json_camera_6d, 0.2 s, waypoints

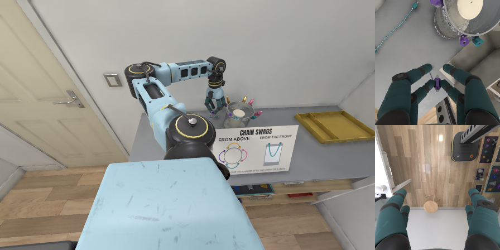R 312 503 -265, 0 69 72, -7 -72 69, 112, tips 19 -66 131, 19 66 131, -19 66 131, -19 -66 131. L 146 -85 672, 14 73 67, 77 35 -54, 19, tips 19 17 131, 19 -18 131, -19 -12 133, -19 13 133. Base. Head 86 46. Camera 670, 0 -69 -72
{"right": {"position": [0.312, 0.503, -0.265], "rotation": [-0.997, 0.051, -0.050, -0.071, -0.721, 0.689], "gripper": 0.112, "thumb": [0.019, -0.066, 0.131], "index": [0.019, 0.066, 0.131], "middle": [-0.019, 0.066, 0.131], "ring": [-0.019, -0.066, 0.131]}, "left": {"position": [0.146, -0.085, 0.672], "rotation": [0.627, -0.589, 0.510, 0.766, 0.350, -0.539], "gripper": 0.019, "thumb": [0.019, 0.017, 0.131], "index": [0.019, -0.018, 0.131], "middle": [-0.019, -0.012, 0.133], "ring": [-0.019, 0.013, 0.133]}, "base": [0.000, 0.000, 0.000], "head": [1.500, 0.806]}

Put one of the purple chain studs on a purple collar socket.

{"right": {"position": [0.312, 0.502, -0.265], "rotation": [-0.997, 0.051, -0.050, -0.071, -0.720, 0.690], "gripper": 0.112, "thumb": [0.019, -0.066, 0.131], "index": [0.019, 0.066, 0.131], "middle": [-0.019, 0.066, 0.131], "ring": [-0.019, -0.066, 0.131]}, "left": {"position": [0.174, -0.120, 0.703], "rotation": [0.641, -0.580, 0.503, 0.755, 0.360, -0.548], "gripper": 0.019, "thumb": [0.019, 0.017, 0.131], "index": [0.019, -0.017, 0.131], "middle": [-0.019, 0.004, 0.126], "ring": [-0.019, -0.004, 0.126]}, "base": [0.000, 0.000, 0.000], "head": [1.497, 0.806]}
